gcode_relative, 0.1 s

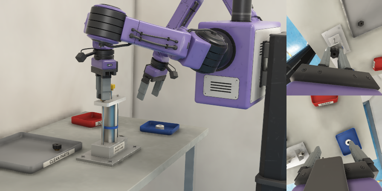R 466 -176 983, 34 -3 -94, -10 -99 0, 94. L 444 184 1039, 0 0 -100, 85 -53 0, 26. Base. Camera -411 1482 1348, 47 -86 -19, -88 -48 3

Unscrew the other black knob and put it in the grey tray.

T2 G91 G1 X0.0 Y0.0 Z0.0 A0.0 B0.0 C12.3 S0.2
